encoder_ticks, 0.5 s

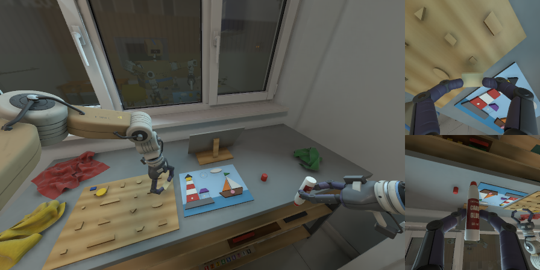R joints 110 65 -98 128 -49 -7 21, 443 -218 192, 51 48 -71, -68 73 0, 19, tips 0 -18 146, 0 18 146. L joints 110 33 -123 93 -59 13 -41, 451 269 48, 6 -10 -99, 98 -19 8, 32, tips 0 25 130, 0 -23 130. Torso joints 412. Base. Head 14 31. Camera 118 22 544, 82 21 -52, 25 -97 0
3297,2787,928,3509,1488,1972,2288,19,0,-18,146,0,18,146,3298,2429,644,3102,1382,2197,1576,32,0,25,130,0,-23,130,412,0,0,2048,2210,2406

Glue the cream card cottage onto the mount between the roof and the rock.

3297,2788,928,3510,1489,1973,2288,4,0,4,137,0,-13,130,3281,2122,623,2915,1384,2303,1297,17,0,21,129,0,-17,128,412,0,0,2048,2209,2406
